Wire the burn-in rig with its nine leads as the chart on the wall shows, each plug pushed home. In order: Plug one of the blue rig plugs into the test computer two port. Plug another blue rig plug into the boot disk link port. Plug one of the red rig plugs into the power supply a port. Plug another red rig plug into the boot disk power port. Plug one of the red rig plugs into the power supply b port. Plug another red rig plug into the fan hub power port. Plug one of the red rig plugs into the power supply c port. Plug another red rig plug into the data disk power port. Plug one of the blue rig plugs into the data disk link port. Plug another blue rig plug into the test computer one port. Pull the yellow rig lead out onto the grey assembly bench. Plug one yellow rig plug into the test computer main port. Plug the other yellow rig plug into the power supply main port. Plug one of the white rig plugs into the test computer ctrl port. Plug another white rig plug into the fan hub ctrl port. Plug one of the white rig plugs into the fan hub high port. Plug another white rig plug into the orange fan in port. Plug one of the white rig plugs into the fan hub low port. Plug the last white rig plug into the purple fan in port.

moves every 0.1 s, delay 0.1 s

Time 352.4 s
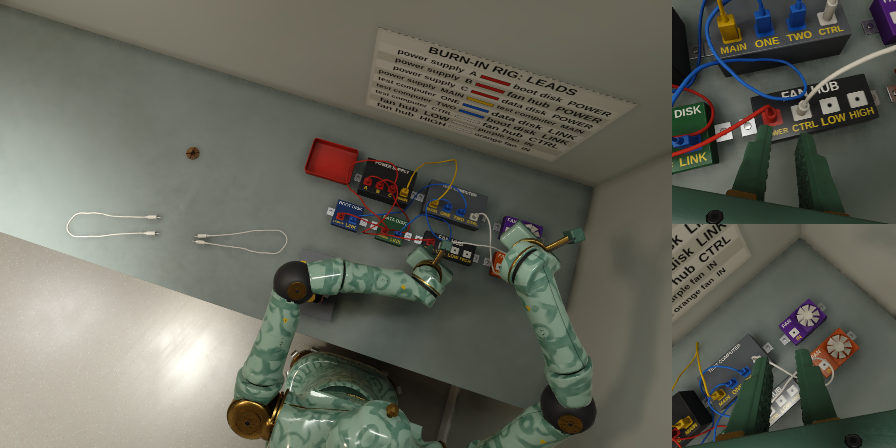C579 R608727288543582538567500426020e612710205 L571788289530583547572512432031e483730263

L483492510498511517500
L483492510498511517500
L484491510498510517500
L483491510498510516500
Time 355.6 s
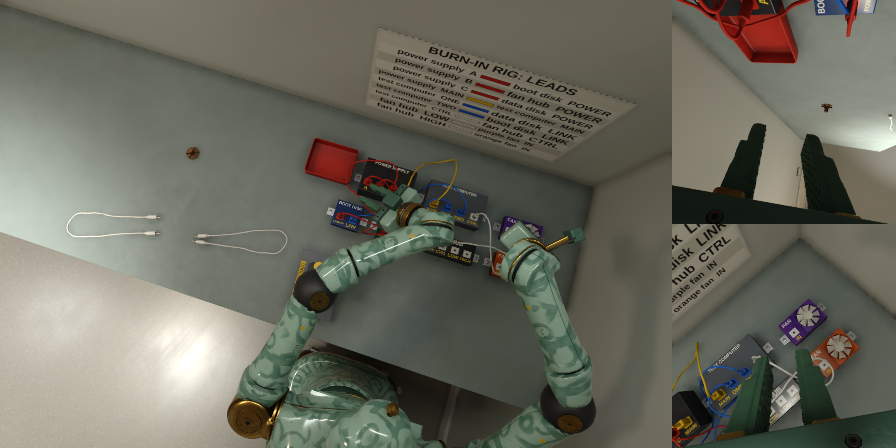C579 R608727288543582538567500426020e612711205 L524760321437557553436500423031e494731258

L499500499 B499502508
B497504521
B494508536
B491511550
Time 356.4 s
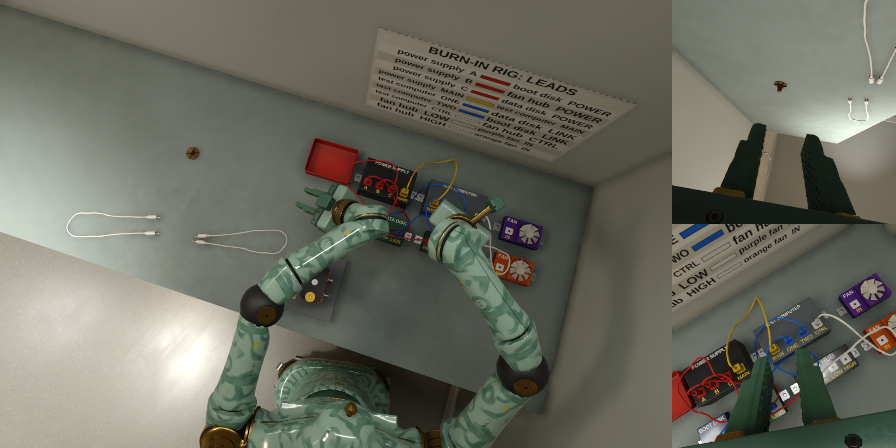C579 R568727303533582546581500442020e593711221 L478760316427557538454500411031e466731251

B487516575
B488515570
B489513561
B491510550
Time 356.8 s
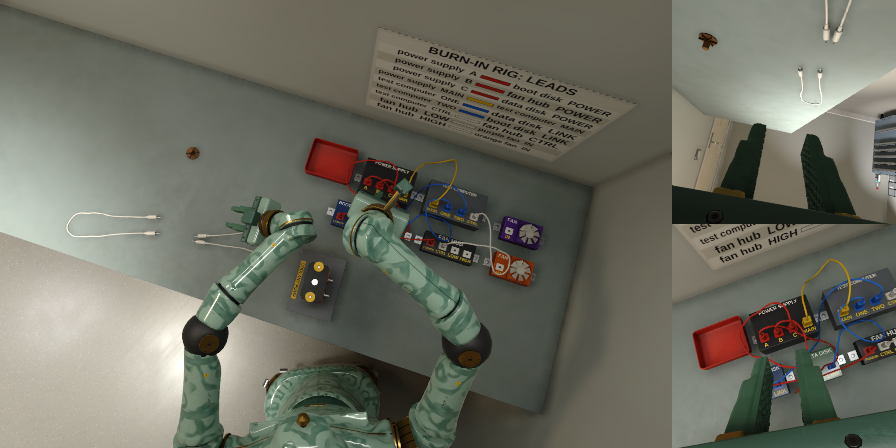C579 R526727308523582552592500460020e567711234 L436760303421558522474500404031e438731236

B493508538
B496505523
hold
hold
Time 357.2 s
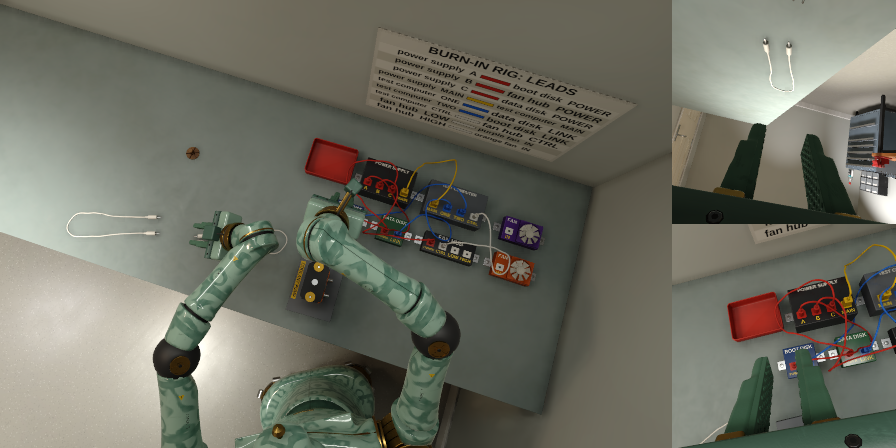C579 R507727307518582554595500469020e553711238 L418760294420558514483500401031e424731225

hold
hold
hold
L500511499
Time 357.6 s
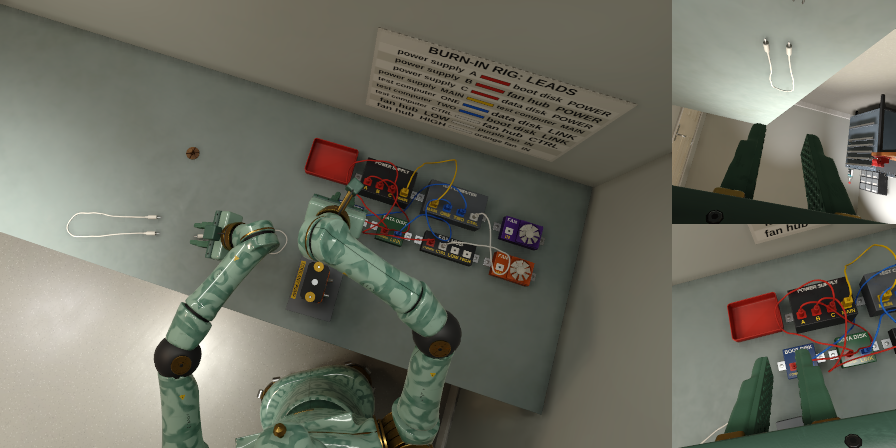C579 R508727308518582554595500469020e553711238 L418760294419557514483500401031e424731225

L501525500
L501540500
L501549500
L501553499
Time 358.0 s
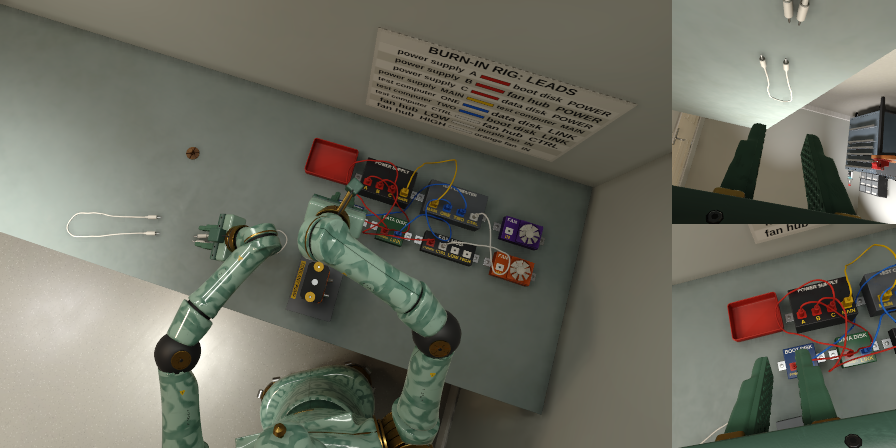C579 R508727308518582554595500469020e553711238 L419772294419557514483500401031e423735227

L501552499
L501544499
L501533499
L501517499
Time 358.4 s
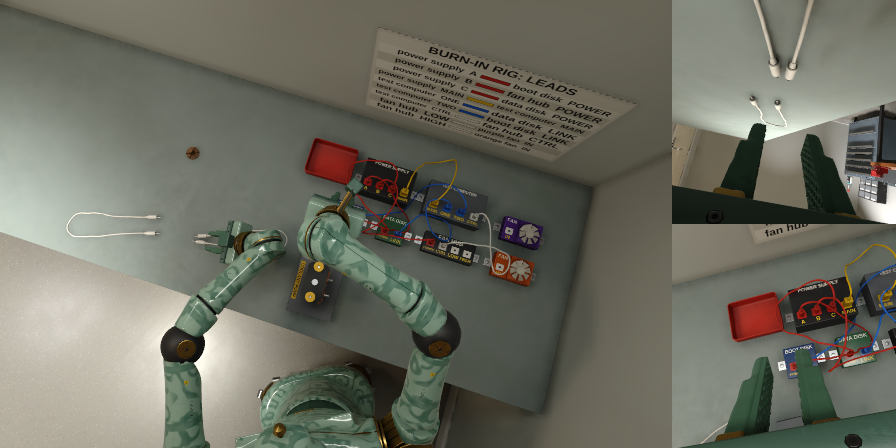C579 R508727308518582554595500469020e553711238 L419792294419557514483500401031e421746230

hold
hold
hold
hold
L492506501500500500489
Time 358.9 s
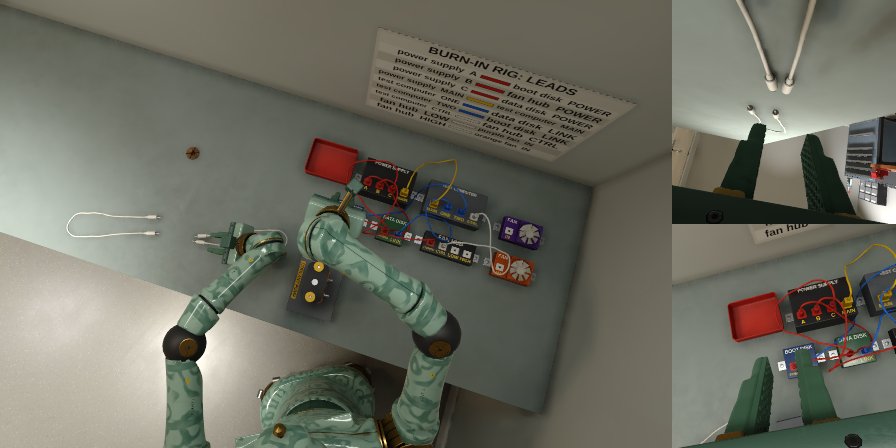C579 R508727308518582554595500469020e553711238 L419795294419557514483500401031e421748230

L484514503
L481521503500499500500
L483523503500498500500
L489522502
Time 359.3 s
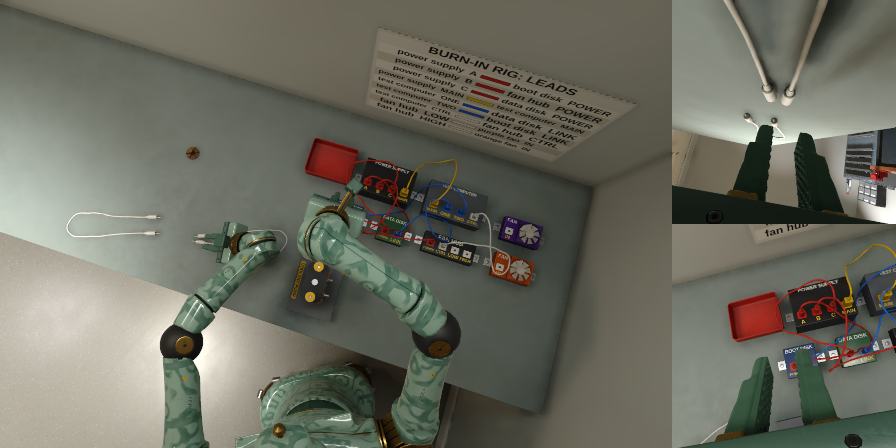C579 R508727308518582554595500469020e553711238 L412803296419557513484500401020e418754230

L493519501
L496516500
L495513500
L491507501
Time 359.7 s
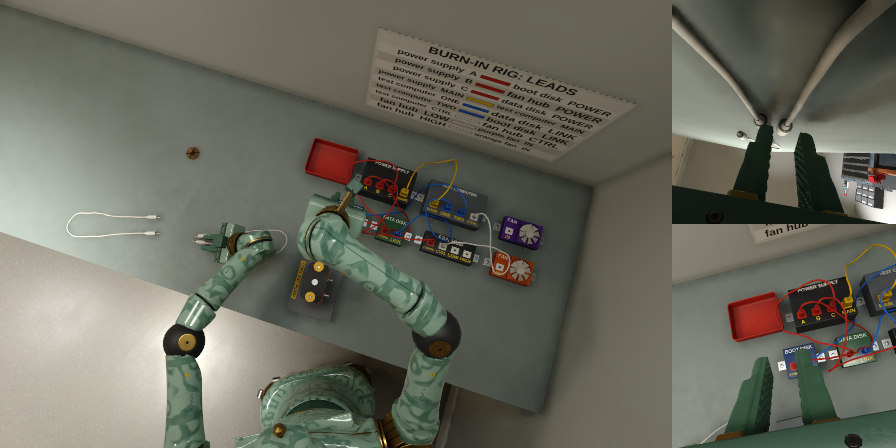C579 R508727308518582554595500469020e553711238 L410810296419557512485500401020e418758230

L487503502
L490503501
L495505500500500499500
L499503500
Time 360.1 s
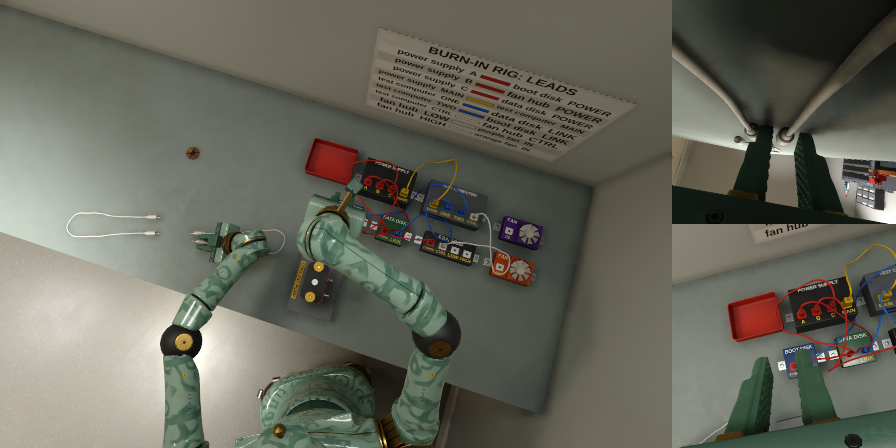C579 R508727308518582554595500469020e553711238 L406811297419557513485500401020e416760230

hold
hold
L499501500
L499500500500500500480
hold
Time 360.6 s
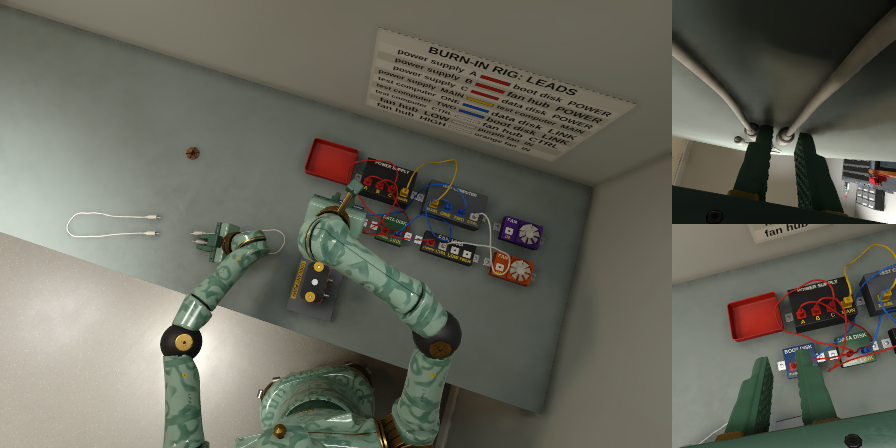C579 R508727308518582554595500469020e553711238 L406811297419557513485500401017e416760230

hold
hold
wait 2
R500499499500500500540 L500487499
R500499499500500500540 L501473498
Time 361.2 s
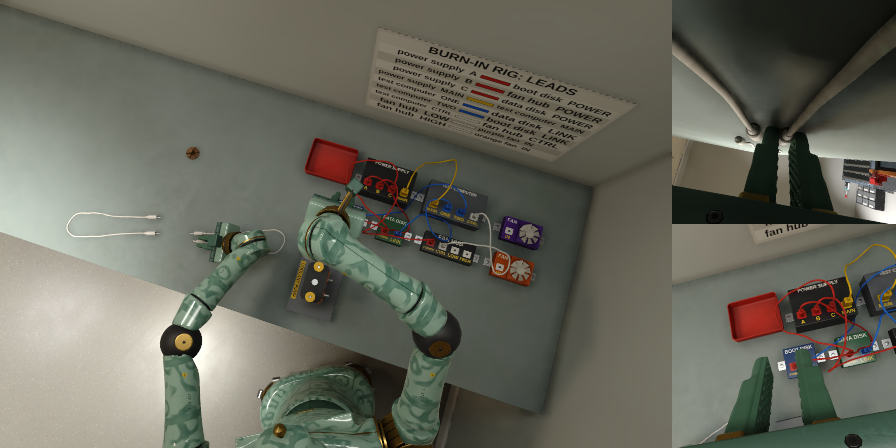C579 R508727308518582554595500469020e553711238 L406811297419557513485500401010e416760230

R500499499500500500540 L505457497500501500500
R501499499500500500537 L510449496501502501500
L514445496502505501500
L516446495502507502500
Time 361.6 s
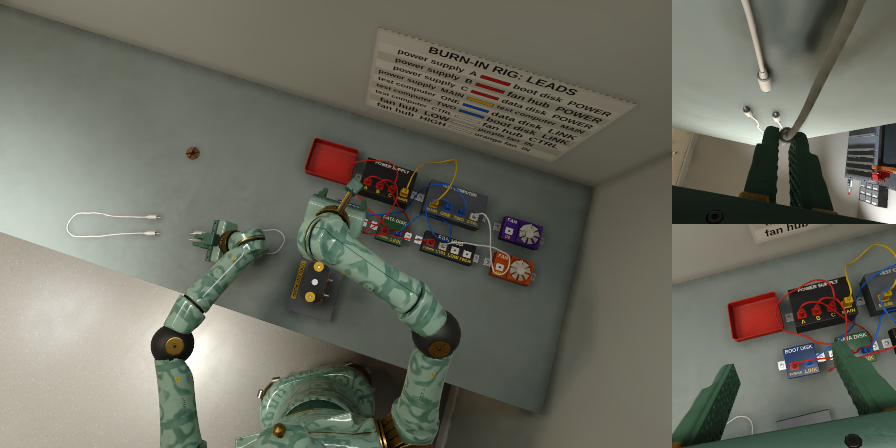C579 R508727308518582554595500469090e553711238 L408796296419557514483501401010e414750229

L517446495503509503500
L519446495504511504500
L520448494504512504500
L520450494503512503500
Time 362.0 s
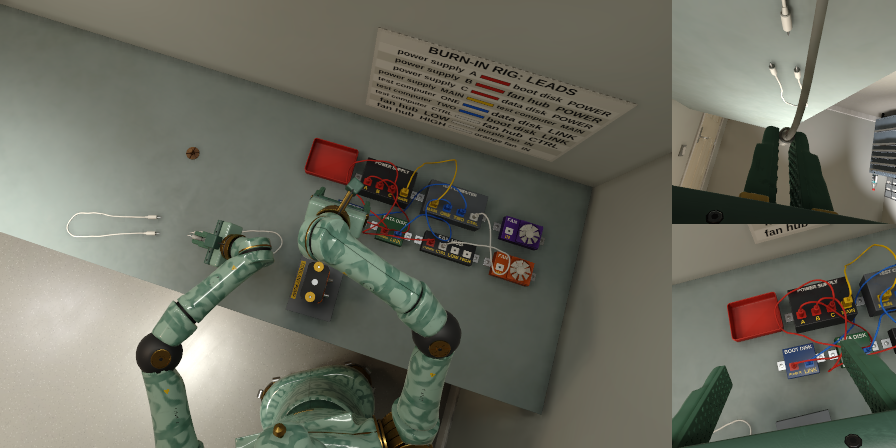C579 R508727308518582554595500469090e553711238 L415774294420553528470504405010e412735226

L518453495503511503500
L516456495503510503500
L514461495503509503500
L513464496503508502500
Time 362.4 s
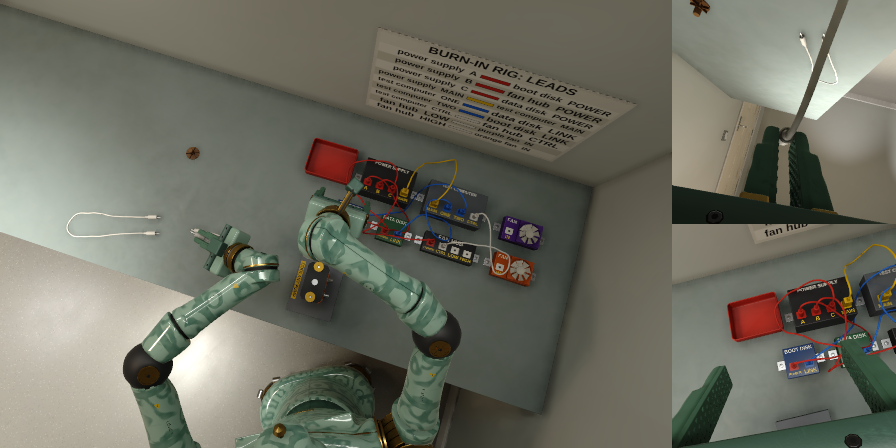C579 R508727308518582554595500469090e553711238 L423755292423548543455506411010e411724221

L511467496503507502500
L510469496502506502500
L509471496502506502500
L509471497502507502500
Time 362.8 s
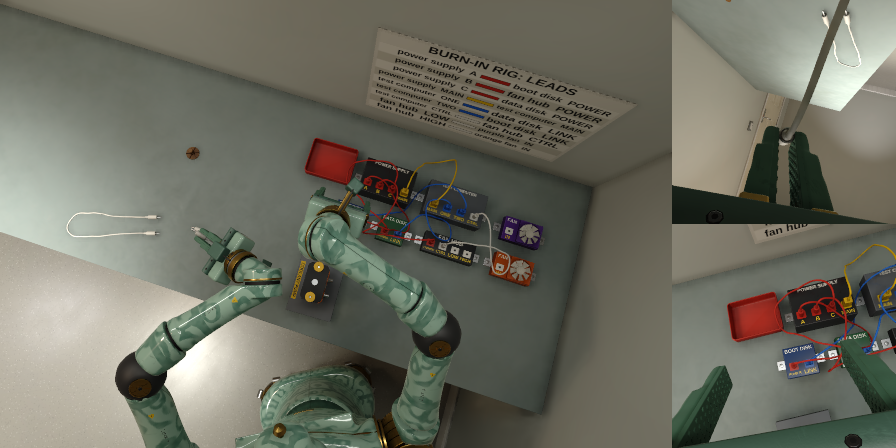C579 R508727308518582554595500469090e553711238 L428741291427544552445508417010e411719218

L508471497502507502500
L507470496502506501500
L507470496502506501500
L507470497502506502500
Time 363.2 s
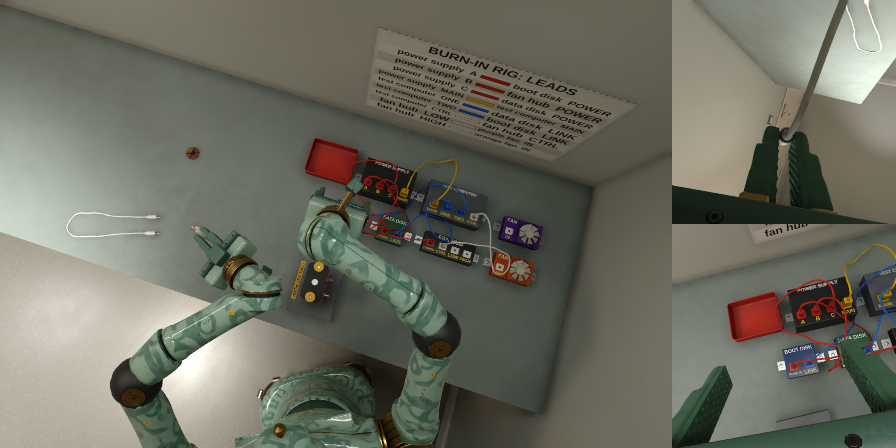C579 R508727308518582554595500469090e553711238 L431729289431541560437509422010e411715215

L506470497502506502500
L505469497503506502500
L503469497502506502500
L502470497502505501500
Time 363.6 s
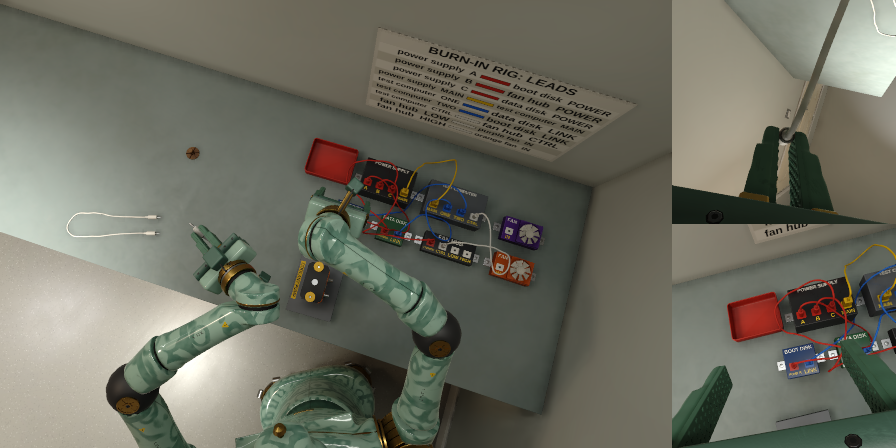C579 R508727308518582554595500469090e553711238 L434716288436538567431509428010e410712213

L501470497502504501500
L501470497501503501500
L500472498501502501500
L499474498
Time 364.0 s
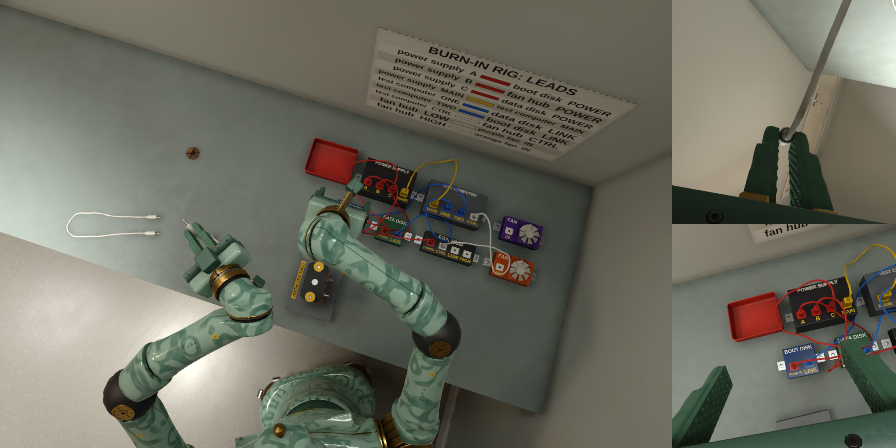C579 R508727308518582554595500469090e553711238 L434704287440535571426510433010e411710211

L498478498501501501500
L498481498
L498484499
L498485499
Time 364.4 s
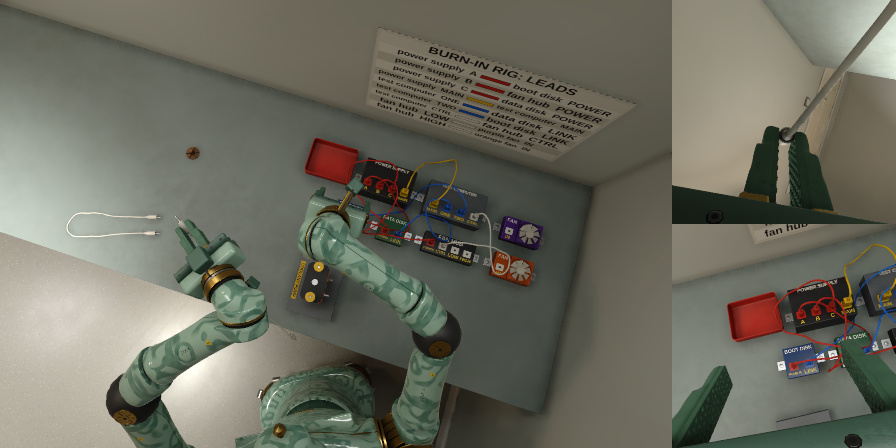C579 R508727308518582554595500469090e553711238 L434695287440534572425509434010e413708210

L497486499
L496485498
L496485498
L497486498
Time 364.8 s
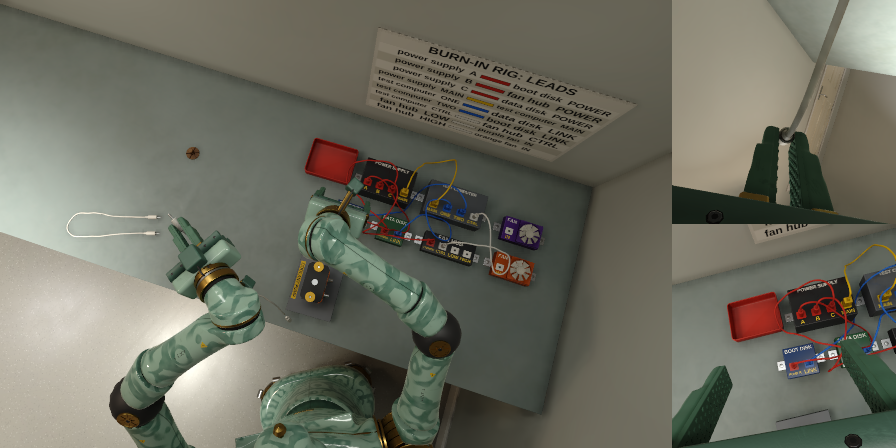C579 R508727308518582554595500469090e553711238 L432689287440534572425509434010e415706209

L498488499
L498491499
L499495499
hold
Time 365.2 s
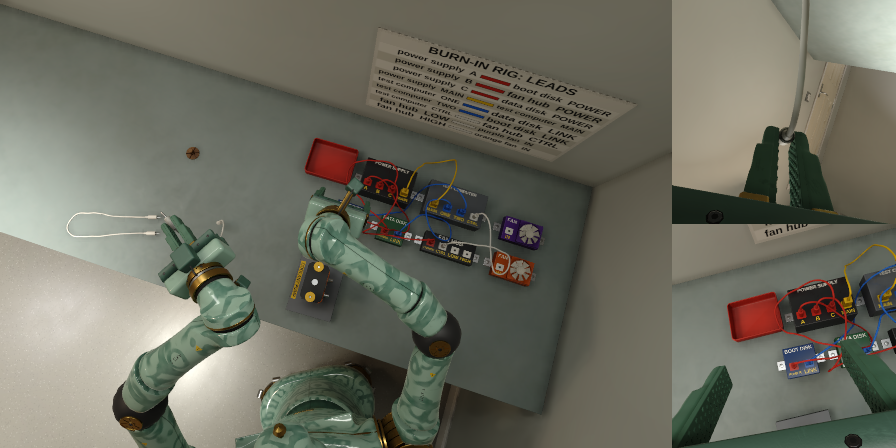C579 R508727308518582554595500469090e553711238 L431684287440534573425509434010e418705208

L500499499
hold
hold
hold
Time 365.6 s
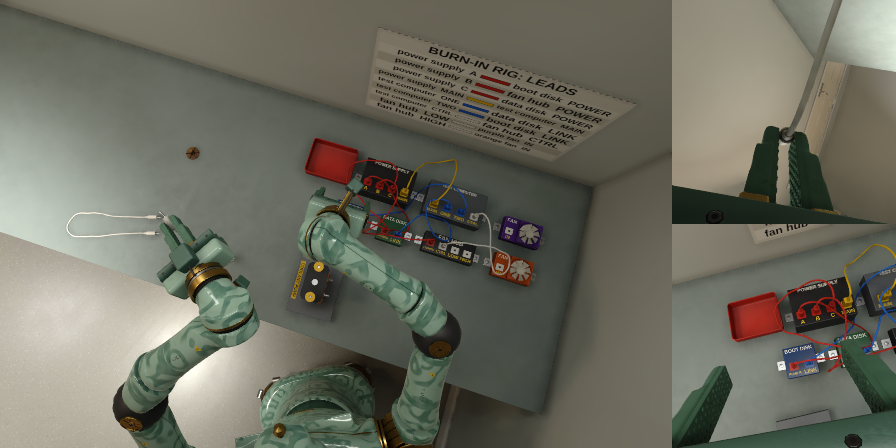C579 R508727308518582554595500469090e553711238 L431684287440534573425509434010e418705208

R499500499
R492505500500497499500
R473520500500490496500
R446544498499479493500e483514512
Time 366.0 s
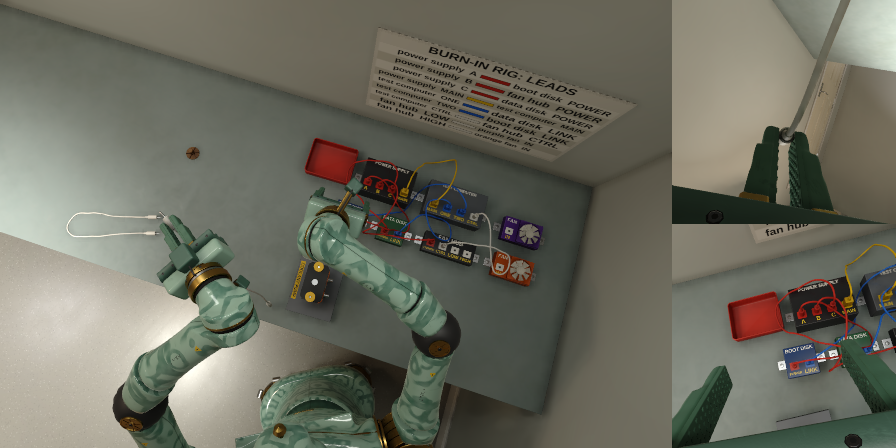C579 R507728308517582555595499470090e552711239 L431684286440534573425509434010e418705208

R418569489497468491500e473521516
R400589472494460493500e468528518
R394600449491456497500e465533518
R402598429488456501500e468536516
